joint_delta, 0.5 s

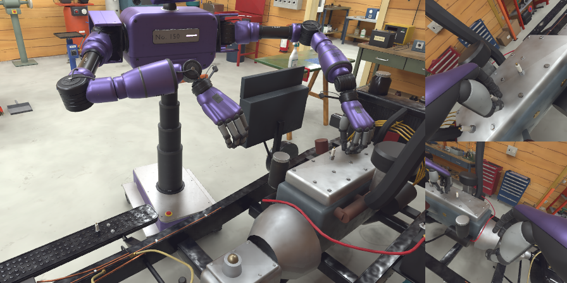R joints 77 29 -77 113 50 -70 74, 713 34 1019, -6 30 -95, 96 28 3, 66, tips 26 36 218, 37 128 220, 7 128 219, -22 129 212, -48 132 191. L joints 104 64 -122 86 82 -33 24, 860 640 891, 0 -1 -100, -100 10 0, 9, tips 27 -62 217, 37 -96 219, 7 -100 219, -22 -94 213, -48 -97 191. Torso joints 493. Camera 1799 -674 1677, -77 43 -47, 46 88 5

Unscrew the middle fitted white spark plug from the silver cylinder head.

R498500499500497501501501t500499500i500499500m500500500l500500500 L478476533550258342937491t501481494i499511496m501509497r500502500l500502500 T502
